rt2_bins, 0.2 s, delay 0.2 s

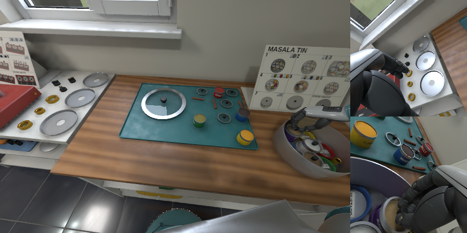R 356 -565 69, 3 2 -100, 85 53 4, 6, tips 15 35 124, 24 57 125, 6 56 124. L 386 416 398, 0 0 -100, -100 0 0, 96, tips 15 12 123, 21 -106 124, 4 -106 125. Base. Head -11 50. Camera 168 -15 495, 62 -13 -77, -20 -98 0

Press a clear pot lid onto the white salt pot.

0 128 128 133 128 128 128 224 128 126 128 128 129 128 128 130 128 128 128 128 128 128 128 0 128 128 128 128 128 128 128 128 128 128 128 128 128 128
